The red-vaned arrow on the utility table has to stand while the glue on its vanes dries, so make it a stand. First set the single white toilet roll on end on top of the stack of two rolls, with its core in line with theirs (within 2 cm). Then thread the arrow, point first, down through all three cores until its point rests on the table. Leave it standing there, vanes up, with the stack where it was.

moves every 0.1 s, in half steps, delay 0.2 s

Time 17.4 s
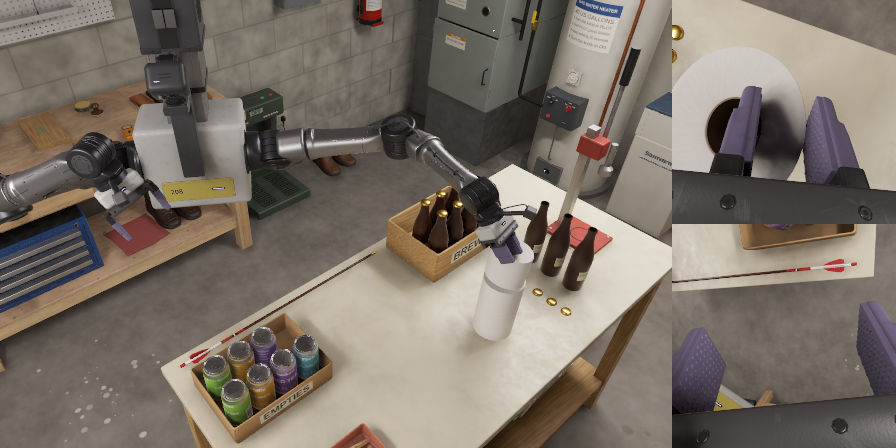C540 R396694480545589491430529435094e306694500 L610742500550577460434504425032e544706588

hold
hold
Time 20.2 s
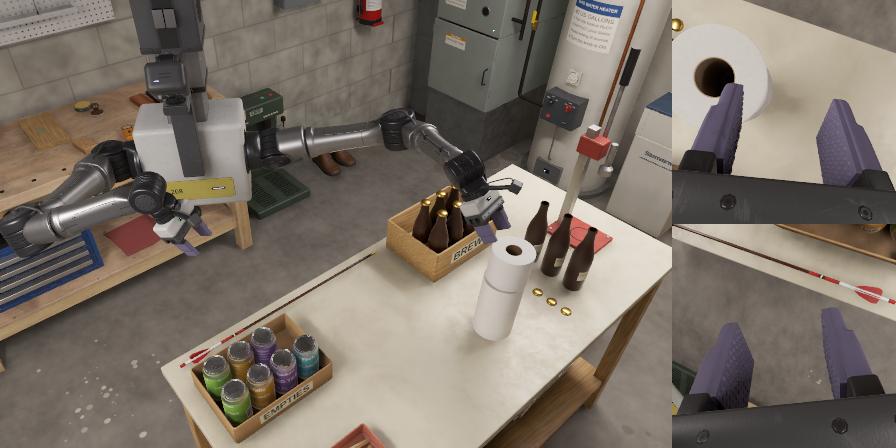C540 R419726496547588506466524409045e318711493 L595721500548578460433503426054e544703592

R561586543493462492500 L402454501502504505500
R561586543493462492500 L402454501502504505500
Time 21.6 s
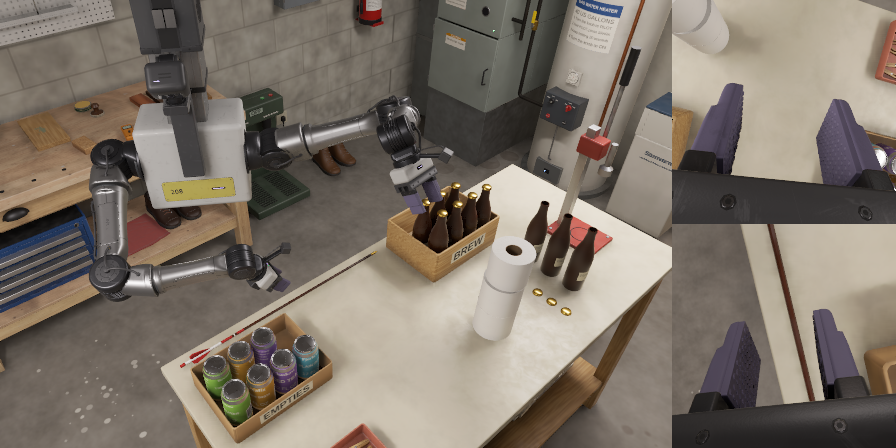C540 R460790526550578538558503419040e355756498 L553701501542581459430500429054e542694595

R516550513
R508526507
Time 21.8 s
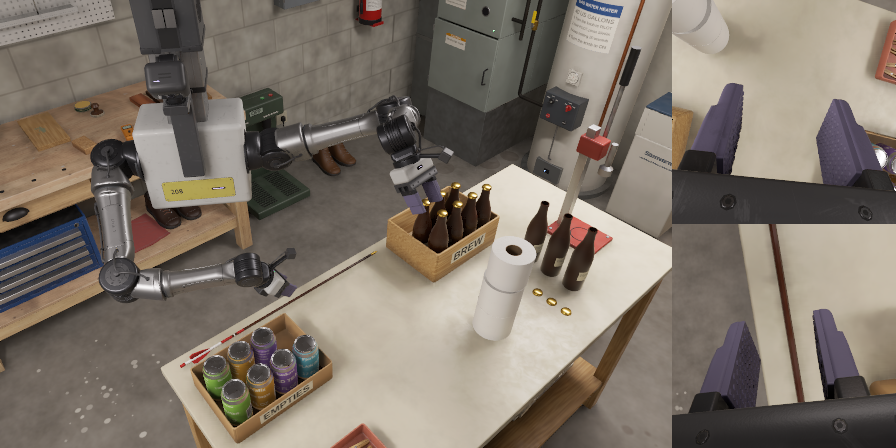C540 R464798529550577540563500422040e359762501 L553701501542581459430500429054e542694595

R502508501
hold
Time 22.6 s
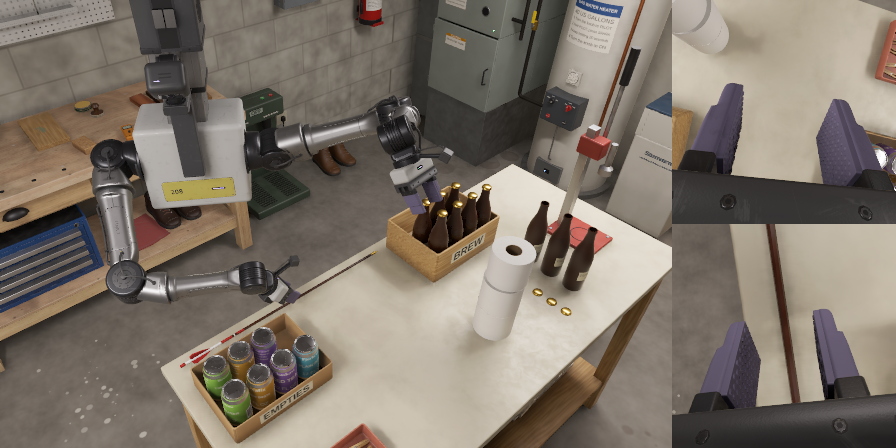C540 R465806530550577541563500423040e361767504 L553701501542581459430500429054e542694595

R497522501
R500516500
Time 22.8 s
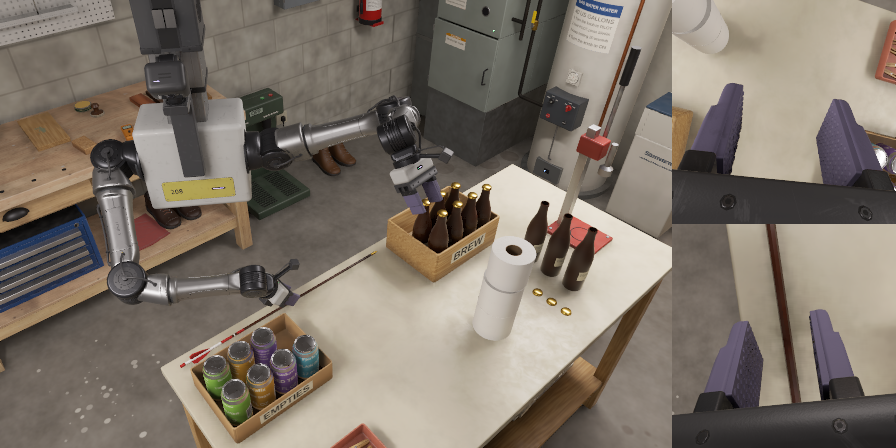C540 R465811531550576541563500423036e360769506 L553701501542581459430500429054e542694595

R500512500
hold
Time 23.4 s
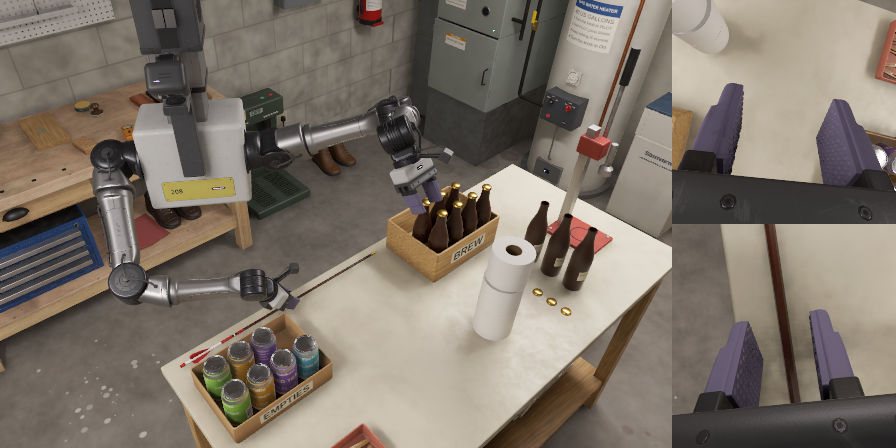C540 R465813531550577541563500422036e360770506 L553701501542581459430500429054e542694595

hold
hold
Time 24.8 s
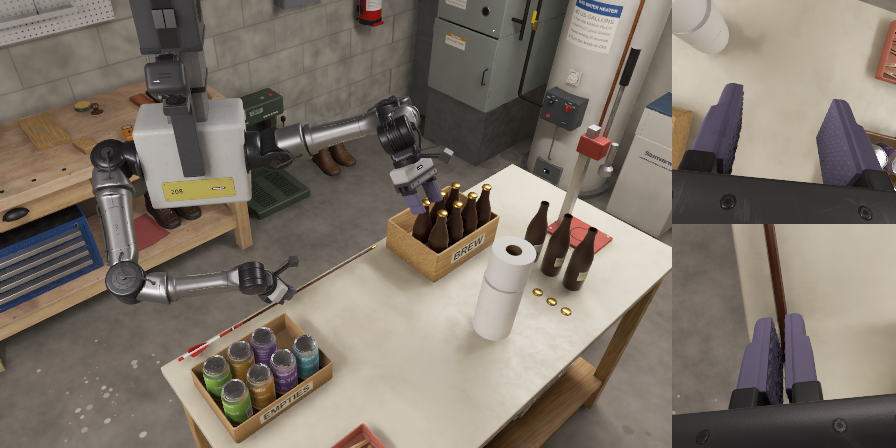C540 R465804531550577540563500422006e360767504 L553701501542581459430500429054e542694595

R500386496e506432473
R499386493
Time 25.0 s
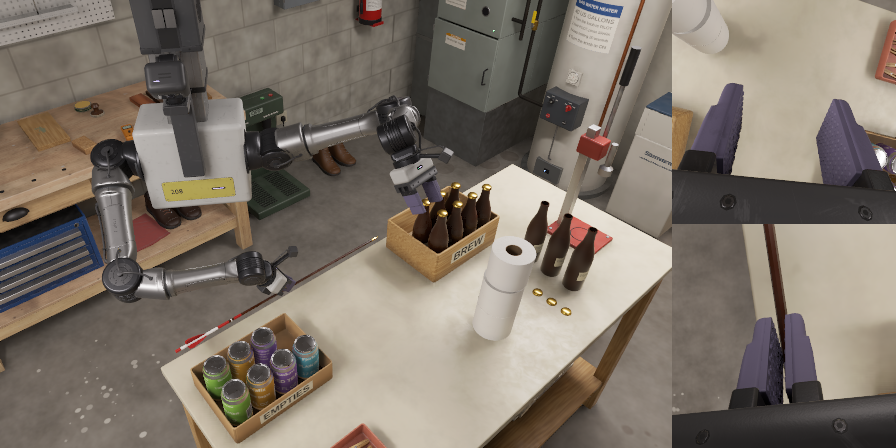C540 R465794531550577540563500422006e360763502 L553701501542581459430500429054e542694595

R499386486
R497388480
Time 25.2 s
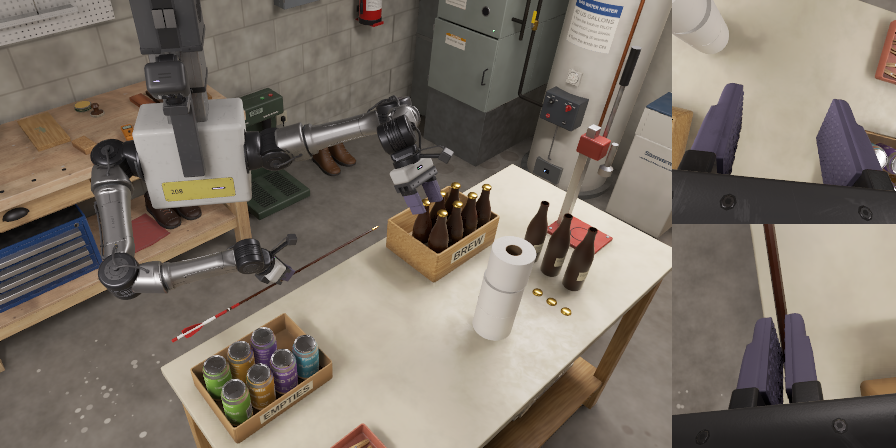C540 R465782530550577540563500422006e361756499 L553701501542581459430500429054e542694595

R496388470496498498500
R492390464492496498500
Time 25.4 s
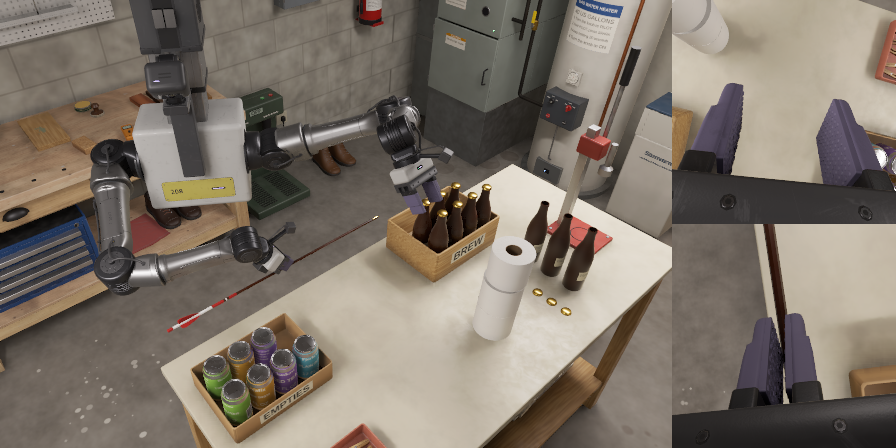C540 R464771528550577540563500422006e361749497 L553701501542581459430500429054e542694595

R492392457488496498500
R491396454484494496500
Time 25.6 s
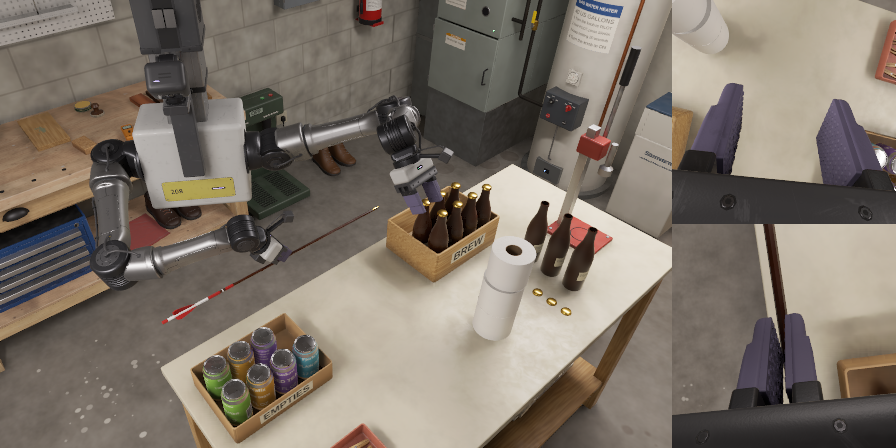C540 R464759525550577539564498423006e361742495 L553701501542581459430500429054e542694595

R490398451480492496500
R489398449476492494500
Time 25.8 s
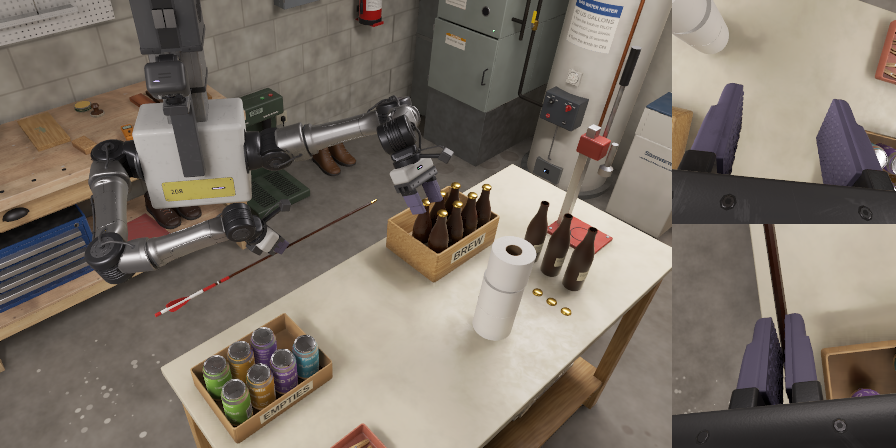C540 R463746520550579536565492425006e361731494 L553701501542581459430500429054e542694595

R488400443473492494500
R484402441472490496500
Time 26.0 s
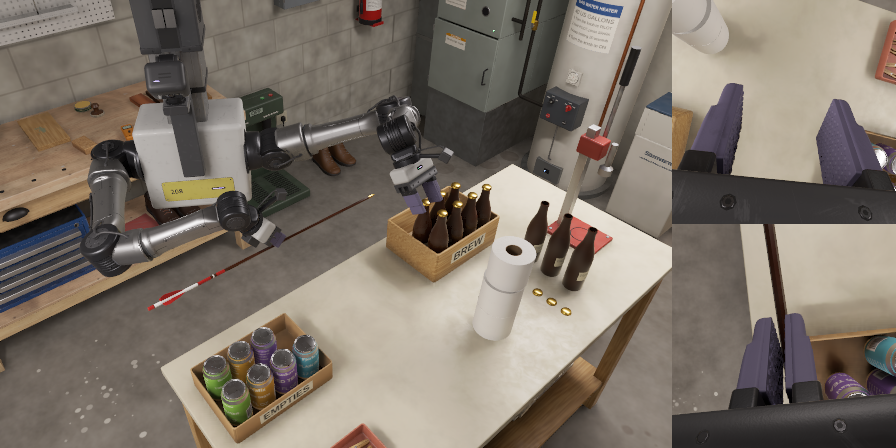C540 R461735514551581531568485428006e361724493 L553701501542581459430500429054e542694595

R483402440472490496500
R482402438472488496500
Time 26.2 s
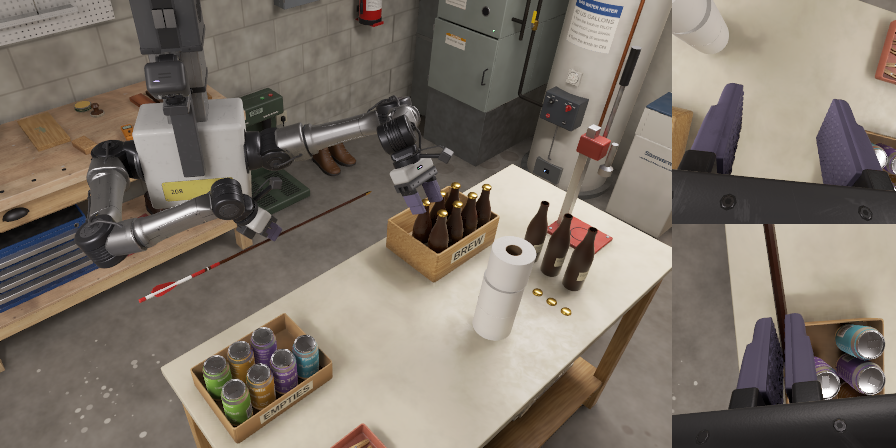C540 R460725508551582525570477432006e360716493 L553701501542581459430500429054e542694595

R479408434469488499500
R476410432466488500500
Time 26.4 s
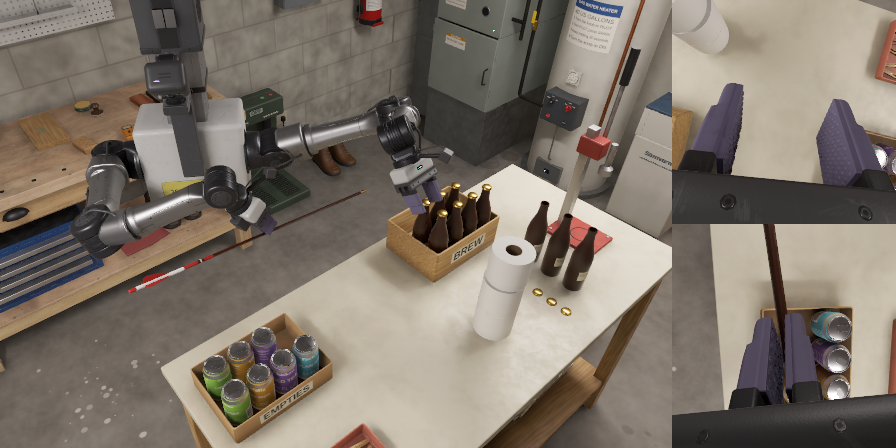C540 R458717504551584520571471436006e360712494 L553701501542581459430500429054e542694595

R472414430464486499500
R466416429463486500500
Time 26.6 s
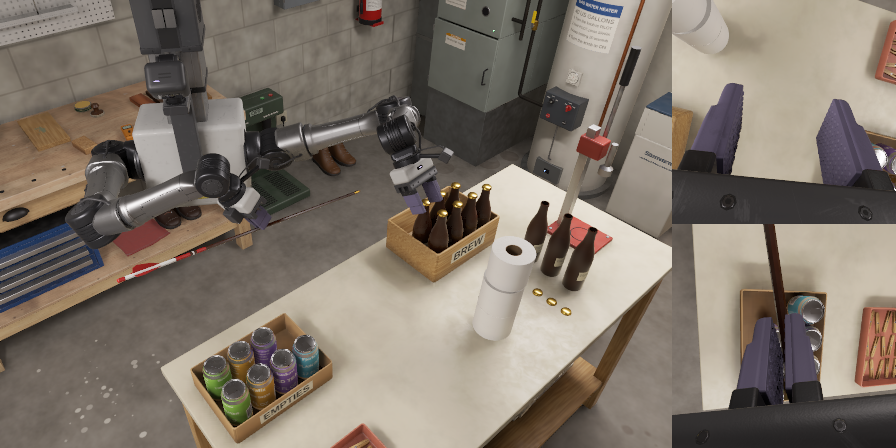C540 R456708497551585513574464443006e359705495 L553701501542581459430500429054e542694595

R463420430462486502500
R461418430463486505500
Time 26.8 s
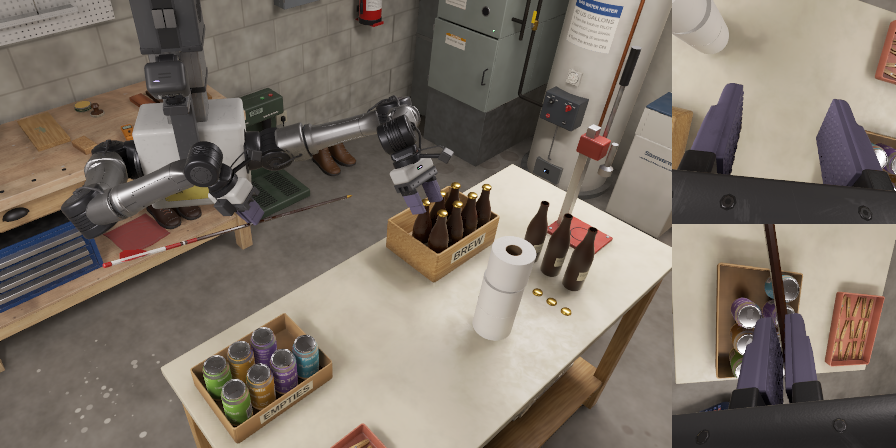C540 R453699489551586505577457452006e358699496 L553701501542581459430500429054e542694595

R455420432463486505500
R452420435463486505500
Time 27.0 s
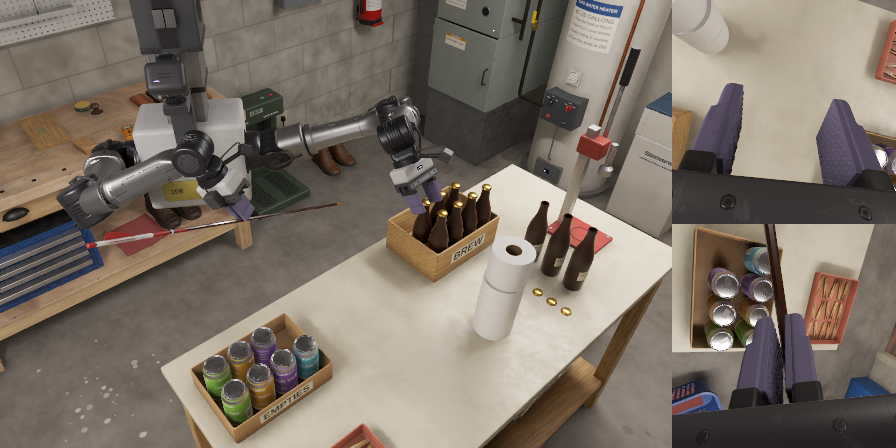C540 R449691482550587496580453462006e357693498 L553701501542581459430500429054e542694595

R449422435464484508500
R447422439463484509500
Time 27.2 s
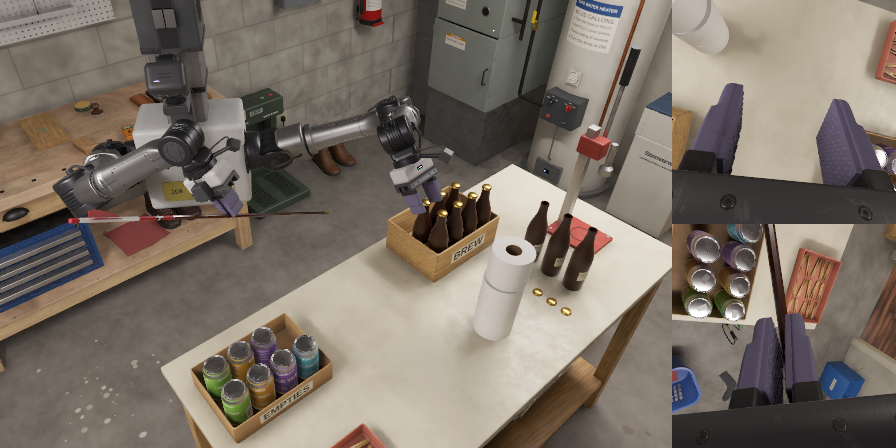C540 R444682475549586487582450473006e356687500 L553701501542581459430500429054e542694595

R443424441463486509500
R438428443464486512500
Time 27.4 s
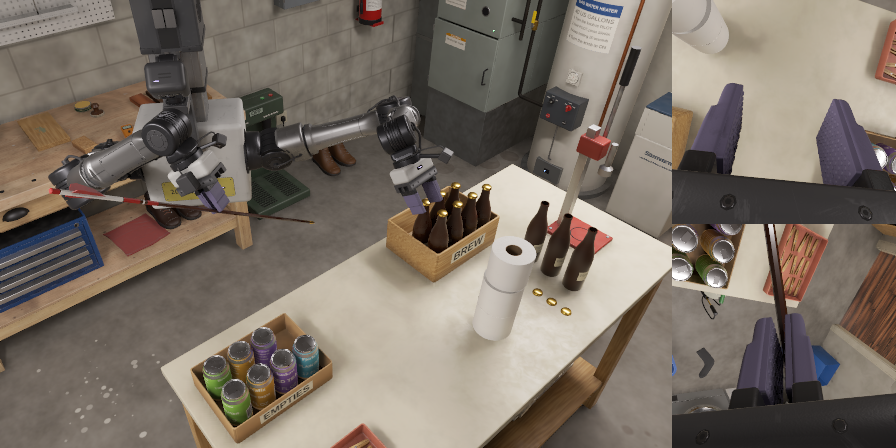C540 R438672467547585477586450487006e354680503 L553701501542581459430500429054e542694595

R435432444465486513500
R433436447465486515500
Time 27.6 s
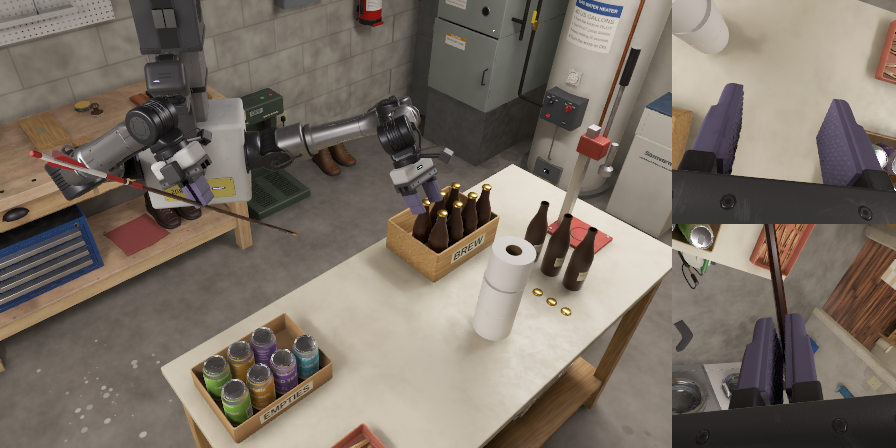C540 R433667463546584470587451495006e353677504 L553701501542581459430500429054e542694595

R430440448465488515500
R428446449465488517500
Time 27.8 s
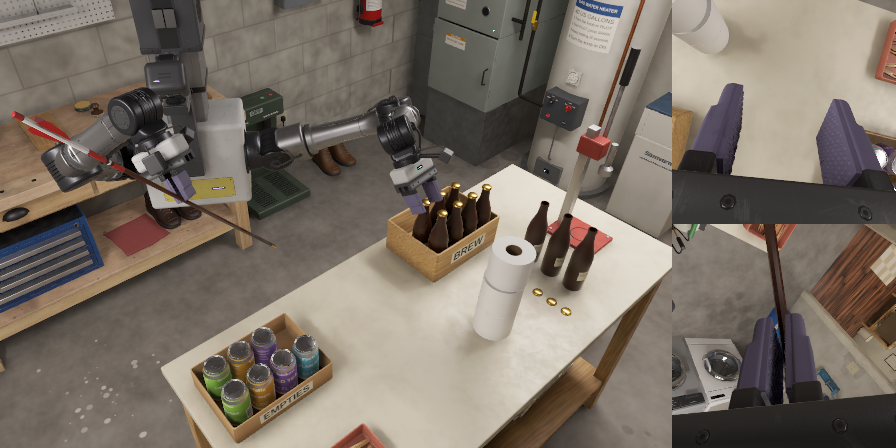C540 R425658456543582461590457508006e350672507 L553701501542581459430500429054e542694595

R425452450467488518500
R426460452467488518500
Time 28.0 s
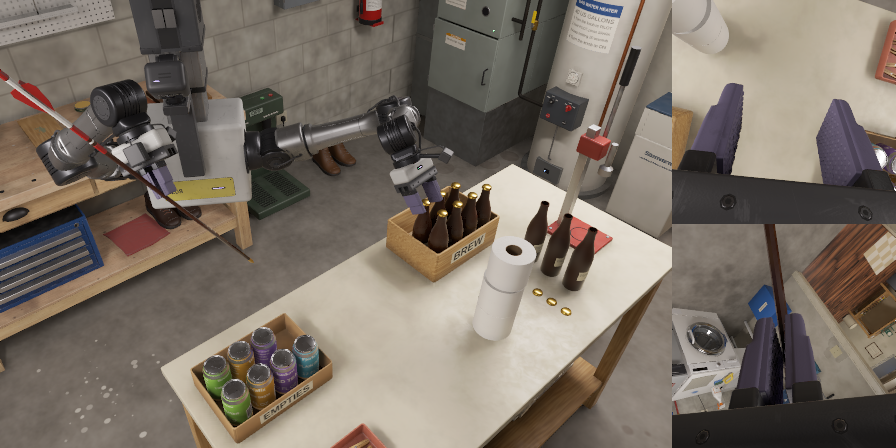C540 R419654452541579454591462515006e349670508 L553701501542581459430500429054e542694595

R430470457469490519500
R438482464468490521500
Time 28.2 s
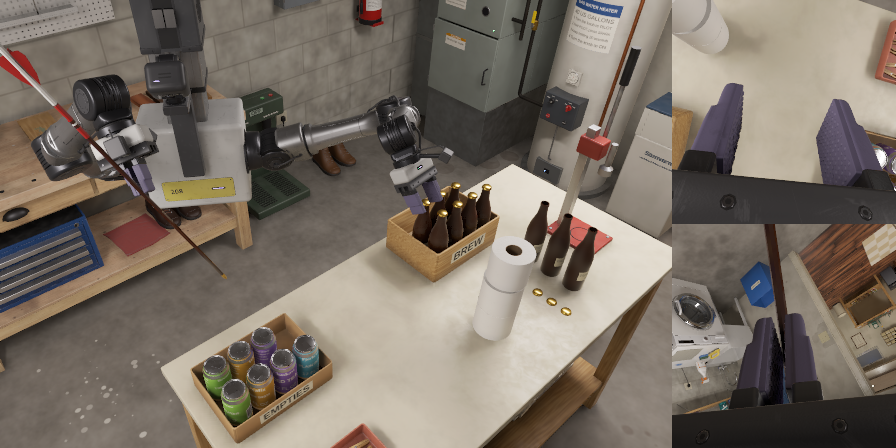C540 R409648445537575445593473525006e344667509 L553701501542581459430500429054e542694595

R448490469471490520500
R457498474473492520500
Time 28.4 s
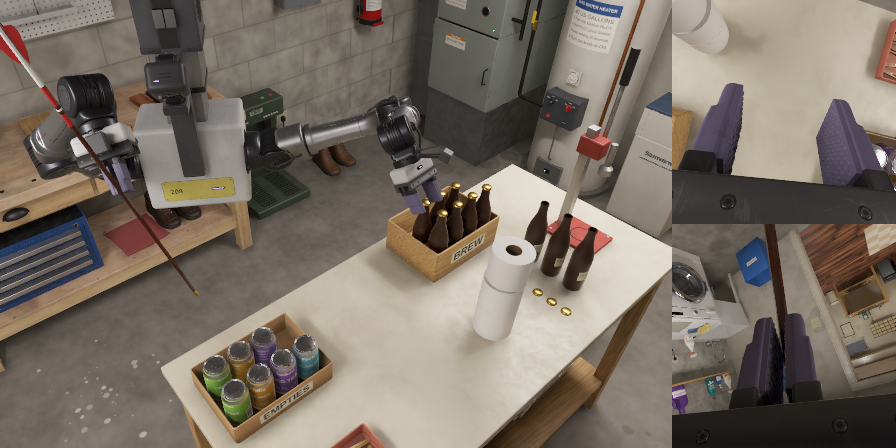C540 R404646442534572440594480529006e342667509 L553701501542581459430500429054e542694595

R471504482481494514500
R479506488487496511500
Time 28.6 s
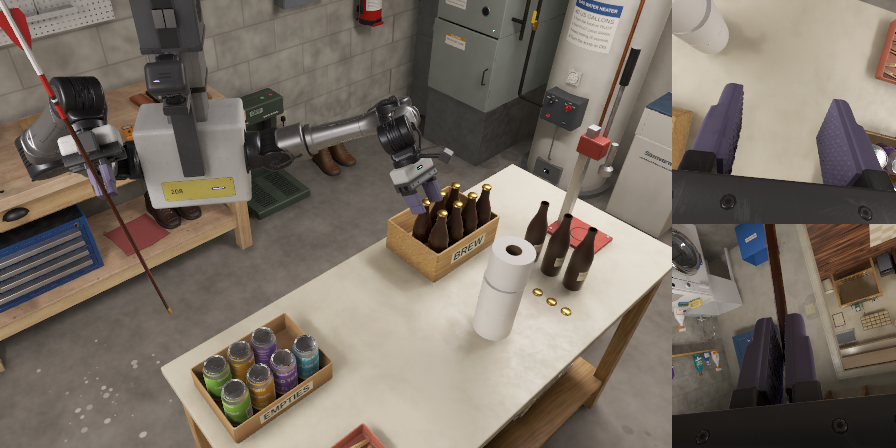C540 R399645439531568434593490535006e337667509 L553701501542581459430500429054e542694595

R488504493
hold
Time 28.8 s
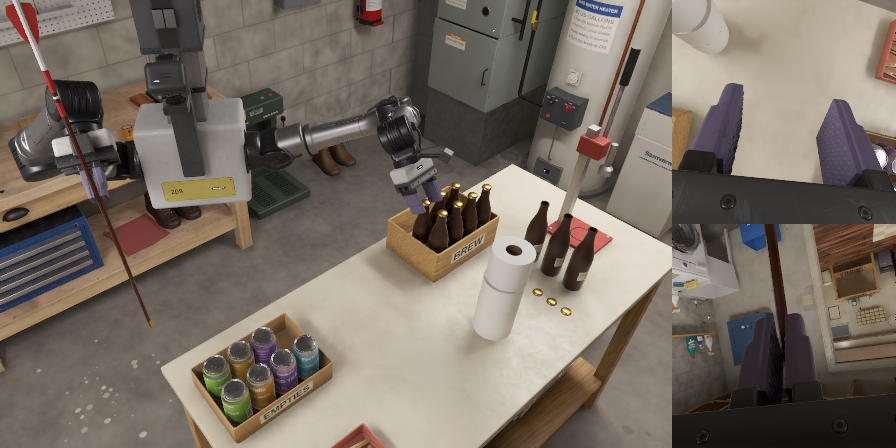C540 R396646437529565429593499537006e333669508 L553701501542581459430500429054e542694595

R500500500500500500500
hold
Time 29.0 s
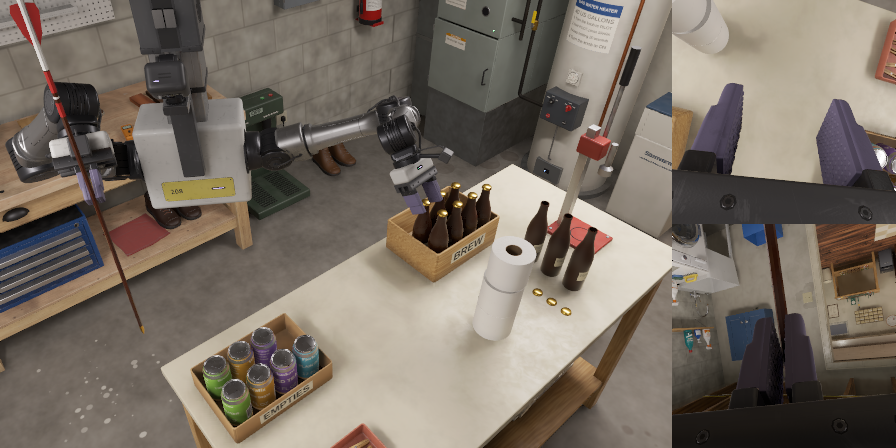C540 R395646437529564429593500537006e332669508 L553701501542581459430500429054e542694595

hold
B501501504
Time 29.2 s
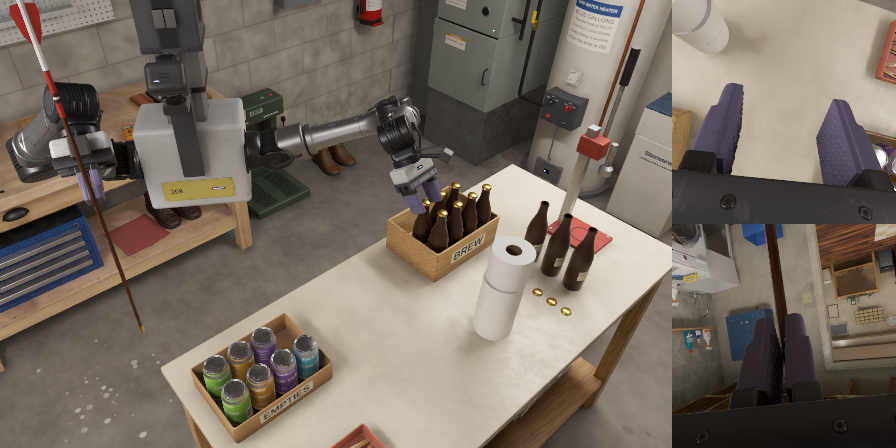C540 R395646437529564429593500537006e332669508 L553701501542581459430500429054e542694595

B503502511
B506503519
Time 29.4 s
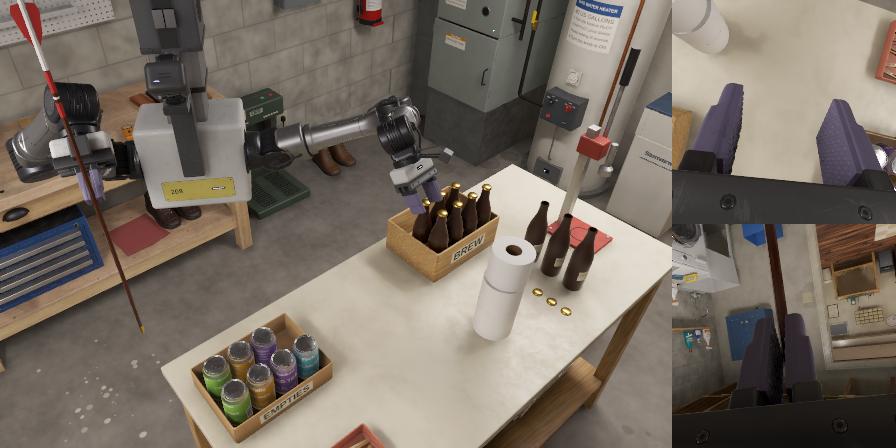C540 R395646437529564429593500537006e332669508 L553701501542581459430500429054e542694595

B509505526
B512507534
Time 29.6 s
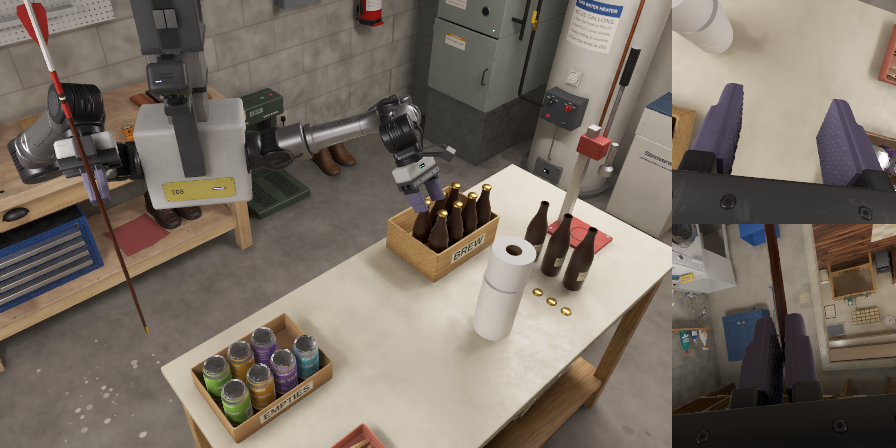C540 R399646436530564430592500539006e334669506 L556701503542581459431500427054e542694597

B515508542
B517509549
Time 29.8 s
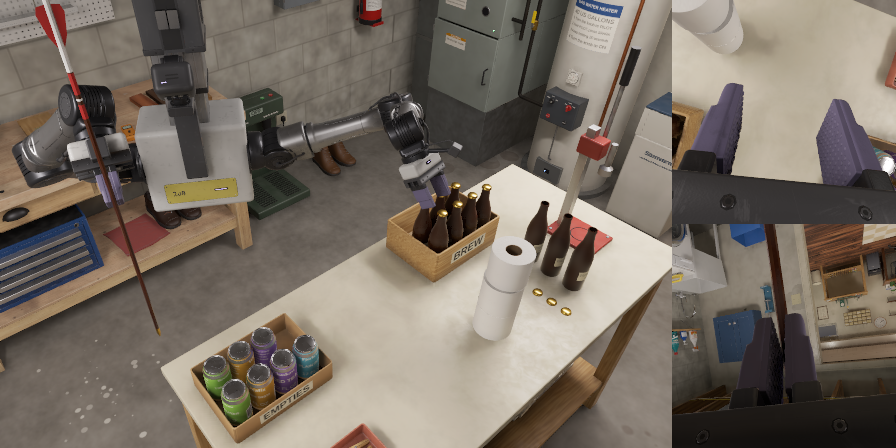C540 R407646435533564431591500542006e338669503 L561701508544581461434500425054e544694600

B520510555
B524510561
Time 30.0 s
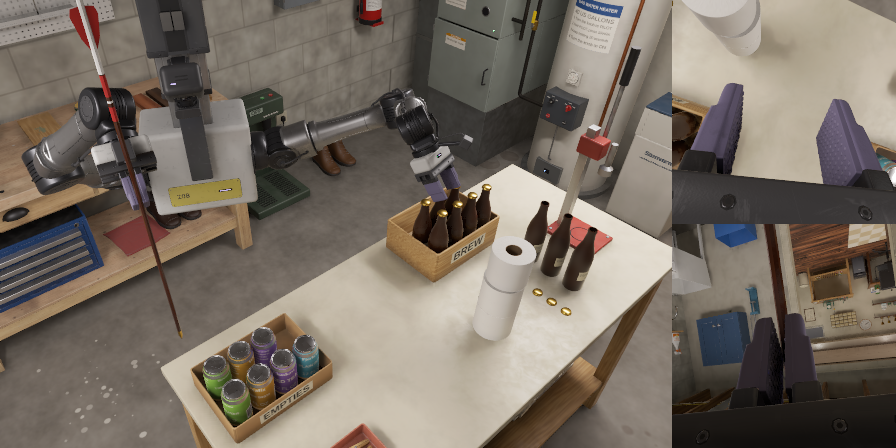C540 R420646433537565433588500548006e346669497 L568701516546581464439500421054e545694606

B528510567
B530511572
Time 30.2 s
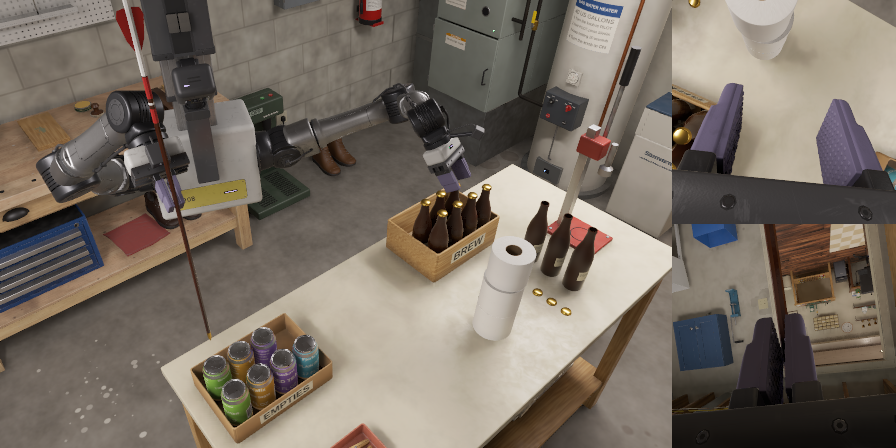C540 R441646432544565437582500557006e363669486 L580701529550581469447500415054e548694619

B533510577
B536508580
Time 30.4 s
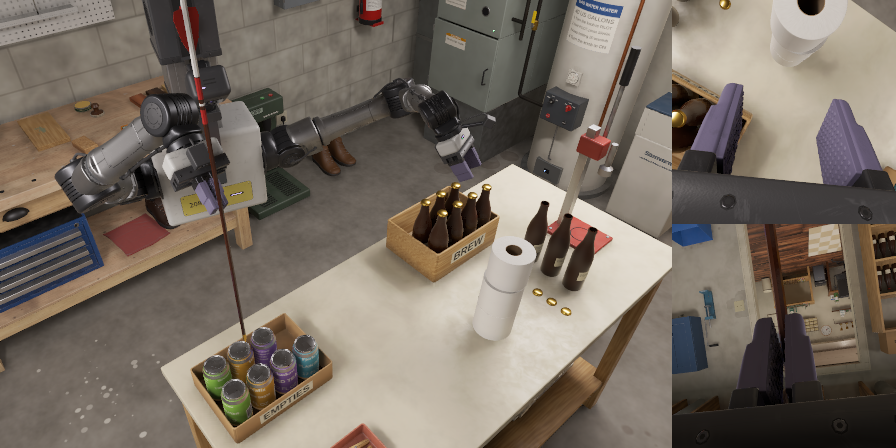C540 R455646431548565441578500563006e370669482 L587701539552581473454500411054e548694624

B539506584
B541505586
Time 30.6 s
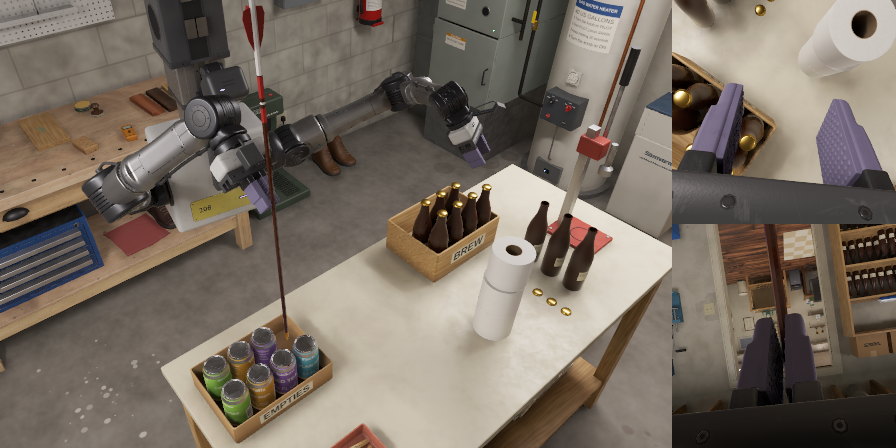C540 R477646433555565447570500571006e387669474 L596701554555581479464500407054e548694634

B542502588
R500500500498500499500 B542499588
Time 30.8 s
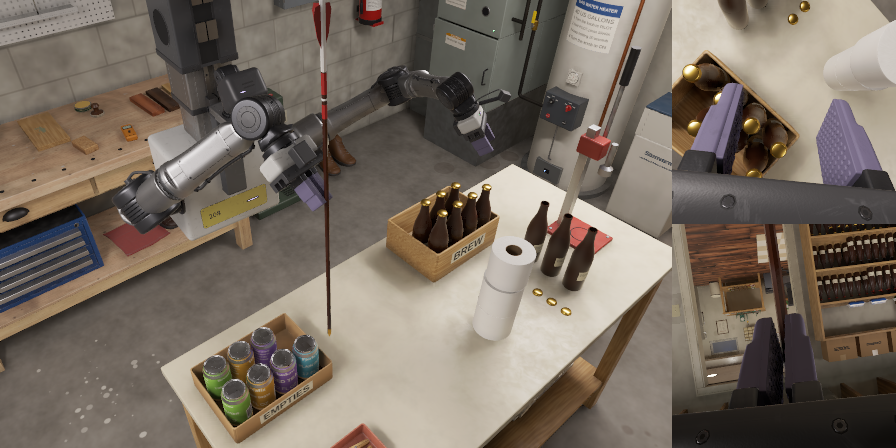C540 R506646436562565456558500581006e415669462 L605701575557581487479500402054e545694649

B543497589
B542494588
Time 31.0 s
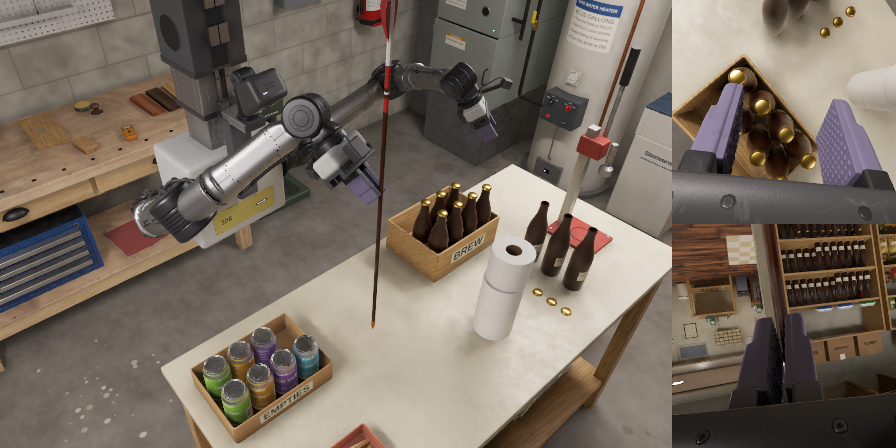C540 R523646440566565462551500586006e424669459 L608701588558581493488500401054e542694653

B541491587
B539490586
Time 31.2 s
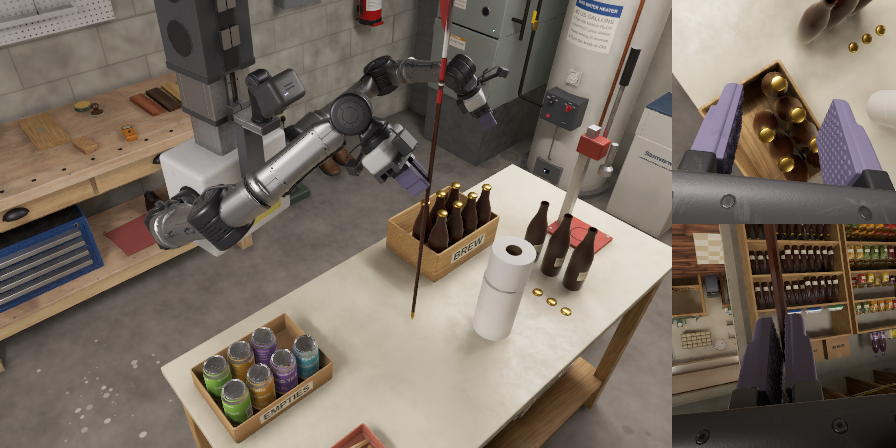C540 R549646450571564472536500593006e454669452 L610701609559581502504499400054e533694665

B537488583
B533486580
